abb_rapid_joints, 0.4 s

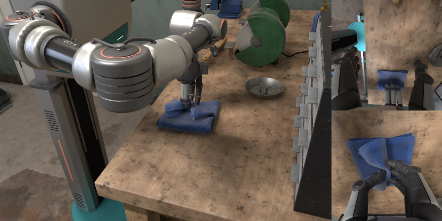R joints 91 27 -94 110 -90 87 171, 421 -73 53, 0 -1 -100, -5 100 -1, 7, tips 0 -10 143, 23 8 145, 0 15 147, -23 7 145. L joints 118 35 -112 123 -73 74 85, 373 128 128, 0 0 -100, 100 5 0, 126, tips 0 76 145, 23 -74 147, 0 -74 147, -23 -74 146. Torso joints 666. Camera 673 -812 551, -34 76 -56, 93 36 -7
T_ROB_R: MoveAbsJ [91.1,27.1,-94.2,110.4,-90.4,86.6,170.6], vmax, fine, tool0;
T_ROB_R: g_MoveTo 7.0;
T_ROB_R: Set_thumb [0.0,-9.7,143.2];
T_ROB_R: Set_index [23.0,8.2,144.9];
T_ROB_R: Set_middle [0.0,14.9,146.8];
T_ROB_R: Set_ring [-23.0,7.2,144.8];
T_ROB_L: MoveAbsJ [117.7,34.7,-111.6,123.1,-73.3,74.1,84.5], vmax, fine, tool0;
T_ROB_L: g_MoveTo 126.1;
T_ROB_L: Set_thumb [0.0,76.3,144.5];
T_ROB_L: Set_index [23.0,-74.1,147.0];
T_ROB_L: Set_middle [0.0,-73.8,146.5];
T_ROB_L: Set_ring [-23.0,-73.8,146.4];
Set_torso [665.9];

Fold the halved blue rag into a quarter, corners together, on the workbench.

T_ROB_R: MoveAbsJ [90.0,26.6,-94.8,110.1,-91.7,85.7,170.8], vmax, fine, tool0;
T_ROB_R: g_MoveTo 15.7;
T_ROB_R: Set_thumb [0.0,-20.7,144.2];
T_ROB_R: Set_index [23.0,21.3,146.0];
T_ROB_R: Set_middle [0.0,21.0,145.8];
T_ROB_R: Set_ring [-23.0,20.3,145.9];
T_ROB_L: Set_thumb [0.0,76.4,144.6];
T_ROB_L: Set_index [23.0,-74.0,147.1];
T_ROB_L: Set_middle [0.0,-73.9,147.0];
T_ROB_L: Set_ring [-23.0,-73.7,146.5];
